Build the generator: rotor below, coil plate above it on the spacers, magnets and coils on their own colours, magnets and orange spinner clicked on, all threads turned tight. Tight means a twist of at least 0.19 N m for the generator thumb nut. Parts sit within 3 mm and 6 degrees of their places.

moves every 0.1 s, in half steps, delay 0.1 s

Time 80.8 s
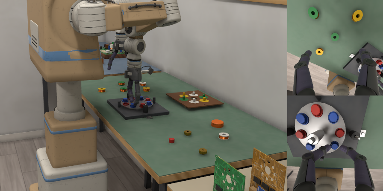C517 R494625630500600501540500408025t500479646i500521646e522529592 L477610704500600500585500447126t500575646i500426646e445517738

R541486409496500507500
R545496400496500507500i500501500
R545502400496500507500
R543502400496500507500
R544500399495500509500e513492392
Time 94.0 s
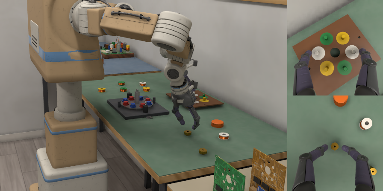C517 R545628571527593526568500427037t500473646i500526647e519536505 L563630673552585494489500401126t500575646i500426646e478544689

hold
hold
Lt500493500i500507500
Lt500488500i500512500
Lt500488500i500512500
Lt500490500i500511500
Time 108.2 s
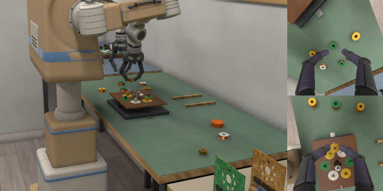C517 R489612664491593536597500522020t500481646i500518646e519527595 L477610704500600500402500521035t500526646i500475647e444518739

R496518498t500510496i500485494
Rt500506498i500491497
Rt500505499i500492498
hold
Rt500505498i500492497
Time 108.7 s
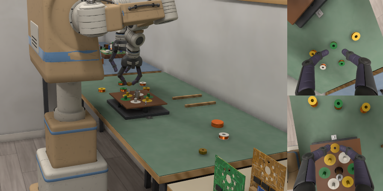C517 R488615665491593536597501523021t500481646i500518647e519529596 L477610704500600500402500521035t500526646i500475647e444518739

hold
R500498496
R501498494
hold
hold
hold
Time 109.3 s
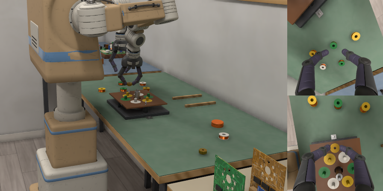C517 R489616664491593536597501523020t500481645i500518646e519529595 L477610704500600500402500521035t500526646i500475647e444518739

R498502499
R498508499
R500512500
R501512498
R499512497
R497512496
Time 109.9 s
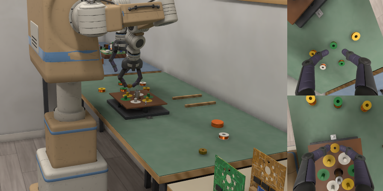C517 R489618665491593536597501523020t500481645i500518646e519531596 L477610704500600500402500521035t500526646i500475647e444518739

R497514496
R499516497
R499510497
hold
R499500497
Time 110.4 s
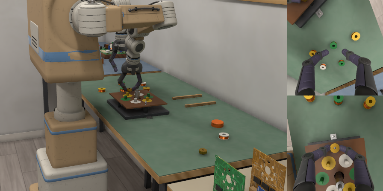C517 R489623665491593536597501523020t500481645i500517646e519534596 L477610704500600500402500521035t500526646i500475647e444518739

hold
Rt500504499i500494499
R499498497t500501500i500498500
R499496497t500499500i500501500
Rt500497500i500503500
R499496497t500496500i500504500
R499494497
R497492496t500499500i500503500
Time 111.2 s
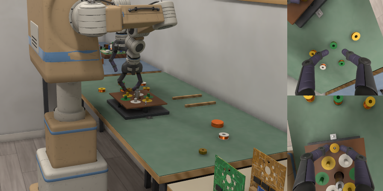C517 R489622665491593536597501523028t500476646i500521647e519533596 L477610704500600500402500521035t500526646i500475647e444518739

R498480495i500502500
R503466490t500497500i500504500 L498498495
R512454472500506500500i500504500 L502500483
R522450448497512501500 L507500465e528496481
R534466425494520503500 L517502437e551496463
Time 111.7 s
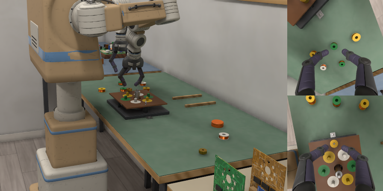C517 R492613659493593536598501518036t500473646i500526647e522527591 L477610701500600500402500520035t500526646i500475647e447518737

R541486409491526504500 L523504413e569504446
R544502403491528504500 L526508398e574508432
R543508405491528504500 L527508397498502499500e568508425
R544510403491528504500 L526508398
R543508405492526503500 L523508408
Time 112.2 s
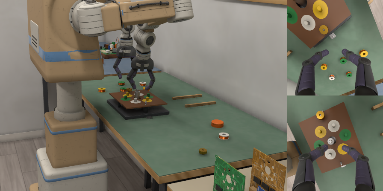C517 R504613634497595530600505492037t500473646i500526647e532525571 L485613675500600500402500521035t500526646i500475647e466519719

R543510405492526503500 L515510431
R542508407491526504500 L508508459
R542508407489526503500 L503504481
R543510409490526502500
R543508408492526503500
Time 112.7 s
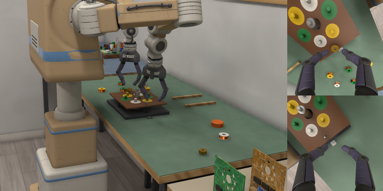C517 R517617608501597523594507468037t500473646i500526647e535526547 L488615665500600500402500521035t500526646i500475647e471522710

R545508404491526504500e488500415
R544508406491526504500e482498421 L497498501
R543508408492526503500
R542510407492528503500
R543508409490526502500
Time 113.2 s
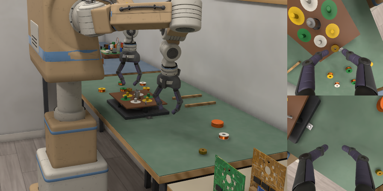C517 R530620582502599516583507444037t500473646i500526647e529527522 L488615665500600499402500521035t500526646i500475647e471522710

R543508408489526503500
R543508408491526504500
R543508408492526503500
R544508406490528502500
R543508409490528502500e480502474
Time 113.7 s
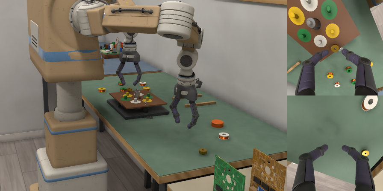C517 R542623556502600508566505425037t500473646i500526647e521529507 L488615665500600499402500521035t500526646i500475647e471522710

R543508409490528502500e484498478
R540508415492528503500
R534510425492526503500
R524512445493516501500
R514508469 L497498501
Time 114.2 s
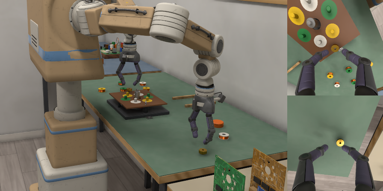C517 R553627534499600501547501412037t500473646i500526647e517530503 L488615665500600499402500521035t500526646i500475647e471522710

R505504487
hold
R497496501
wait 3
R496496503
R495496504
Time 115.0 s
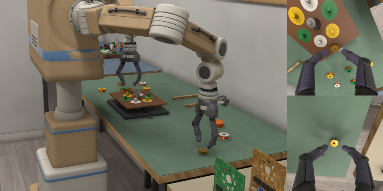C517 R554627532500600500547500412037t500473646i500526647e517531503 L488615665500600499402500521035t500526646i500475647e471522710

R495496504
hold
hold
R497498501 L497498501500498500500t500499500i500501500
R498512504 L497498501500490500500
R498524504t500504500i500495500 L497498501500484500500t500499500
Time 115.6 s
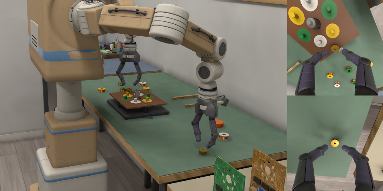C517 R554628533500600500547500412037t500473646i500526647e518531503 L488615665500600500402500520034t500526646i500475647e471522710

R496530503 L497506501500488500500
R497528501t500504500i500495500 L496514503
R497516501t500504500i500495500 L496524503
R497502501t500504500i500495500 L497530501t500495500i500505500
Rt500504500i500495500 L497526501
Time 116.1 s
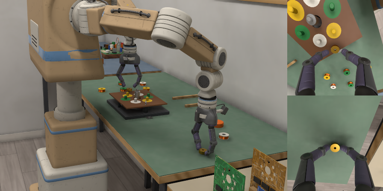C517 R554635533500600500547500412027t500478646i500521647e519534505 L488619665500600500401500513033t500525646i500476647e472525710

Rt500499500i500498500 L496518503t500495500i500505500
Rt500504499i500493498 L497508501t500495500i500505500
Rt500509497i500486495 L497502501501506498500t500497499i500503499
Rt500514495i500481492 L497498501500544500500t500493498i500510497e502490492
L497498501500586500500t500489495i500516493
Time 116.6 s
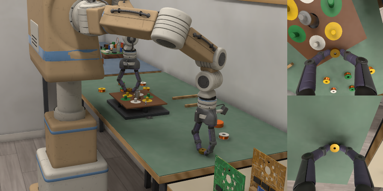C517 R554635533500600500547500412021t500480646i500517646e519534505 L488623665500600500402500519022t500519646i500481647e472527709

Rt500514495i500481492 L497498501500606500500t500488495i500519492
L497498501500610500500t500487495i500519493e502480492
L497496501500608500500
L497496501500610500500
L497496501500610500500e502482488
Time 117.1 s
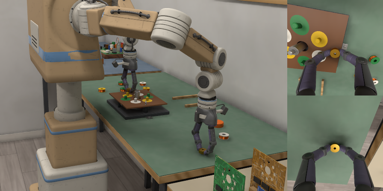C517 R554635533500600500547500412019t500481646i500517646e519534504 L488623665500600500461500592019t500518646i500482646e473523707

L497496501500610500500
L497498501500610500500
L497496501500610500500e501478485
L497496501500608500500
L497498501500608500500
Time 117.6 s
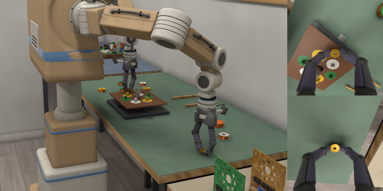C517 R554635533500600500547500412019t500481646i500517646e519534505 L488623665500600500551500586019t500518646i500482646e473519704

L497496501500610500500
L496496503500608500500e500480482
L497498501500610500500
L497496501500608500500
L496496503500610500500e500496496
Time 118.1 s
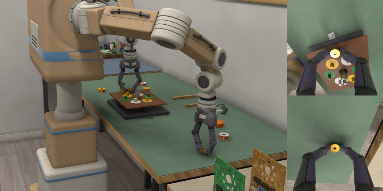C517 R554635533500600500547500412019t500481646i500517646e519534505 L488624665499600501600501492019t500518646i500482646e473513699

L497496501500610500500
L497496501498610499500e500504504
L497496501498608499500
L497498501500610500500e501498498
L497496501500610500500e501504498
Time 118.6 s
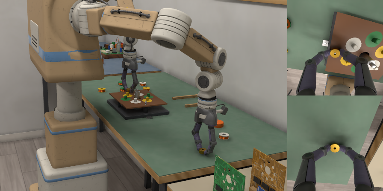C517 R554635533500600500547500412019t500481646i500517646e519534505 L488624665500600500546500411019t500518646i500482646e473513699

L497496501500610500500
L497496501498610499500e499504506
L497496501498608499500
L497496501500608500500t500491497i500514495
L497496501500610500500t500497499i500505499
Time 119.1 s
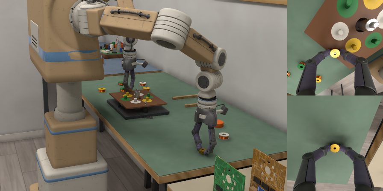C517 R554635533500600500547500412019t500481646i500517646e519534505 L488624665500600500457500410019t500518646i500482646e473513700

L497496501500602500500t500501500i500499500
L497498501500564500500t500503500i500497500
L497498501500522500500t500503500i500496500
hold
hold
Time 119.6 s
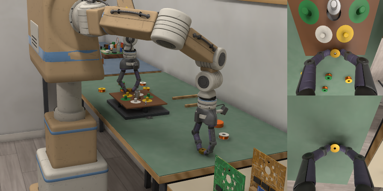C517 R554635533500600500547500412019t500481646i500517646e519534505 L488623665500600500409500459026t500522646i500479647e473510697

R495484506 L497498501498456499500
R490470515500498500500 L497498501498410499500
R480464535500490500500 L496498503500394500500
R469464556500482500500e511480517 L496498503500392500500i500499500e502512505
R459468574500472500500 L497498501500392500500
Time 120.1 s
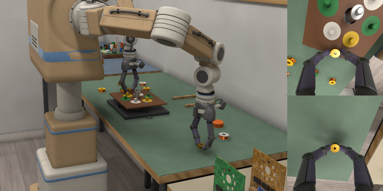C517 R551630538500600500552500414019t500481646i500517646e519531505 L488623665500600500451500413028t500522646i500478647e473513700

R455476582499466502500 L497498501500394500500t500501500
R452480588499466502500 L497498501500394500500
R449480593500466500500 L497498501501394498500
R448480595502466501500 L497498501502394501500
R448482595502466501500 L497498501500394500500
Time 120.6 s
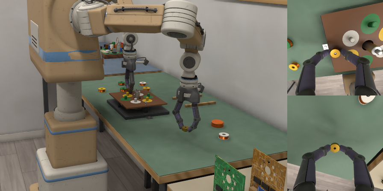C517 R540624559500600500573499432019t500481646i500517646e526528515 L488623665500600500538500407029t500523646i500477647e473517703

R449482593500466500500e533484585 L497498501500394500500
R448480595500466500500e528482593 L496498500500394500500
R448480595501466503500e520486600 L497498501500394500500
R449482593501466503500 L497498501500394500500
R449482593500466500500 L498498499501394498500
